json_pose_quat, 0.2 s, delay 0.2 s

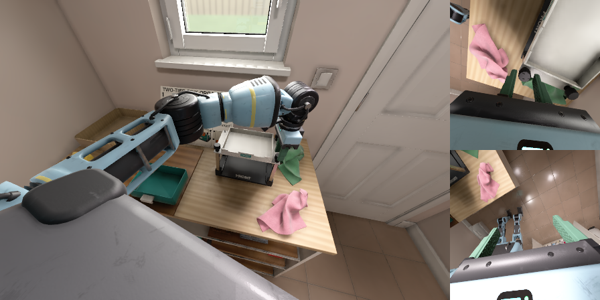R 350 -289 458, 1 1 -100, 0 -100 -1, 110. L 580 37 197, 0 -1 -100, 91 42 0, 33. Base. Head 27 44. Camera 151 38 583, 64 33 -70, 46 -89 0
{"right": {"position": [0.350, -0.289, 0.458], "rotation": [0.003, -1.000, 0.000, -0.003], "gripper": 0.110}, "left": {"position": [0.580, 0.037, 0.197], "rotation": [0.003, 0.539, 0.842, -0.001], "gripper": 0.033}, "base": [0.000, 0.000, 0.000], "head": [0.477, 0.770]}

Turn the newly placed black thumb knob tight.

{"left": {"position": [0.579, 0.037, 0.196], "gripper": 0.001}}
